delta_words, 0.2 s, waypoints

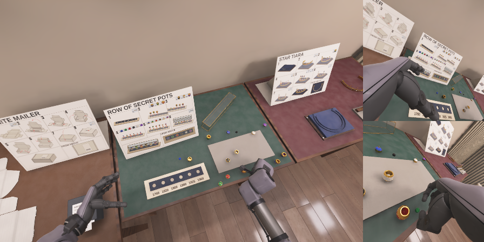R 368 855 201, 0 100 0, 68 0 73, 11, tips 15 28 108, 23 65 109, 5 43 74, -11 40 66, -27 38 59. L -224 641 82, 83 43 35, 47 -22 -85, 96, tips 15 12 123, 26 -105 124, 5 -106 125, -16 -106 122, -40 -102 103. Base. Head -17 60. Camera 877, 0 87 50, 100 0 0

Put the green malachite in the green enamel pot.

R down 8 close 1t500500500i500500500m500500500r500500500l500500499 L tipaway 0t500500500 B500500500
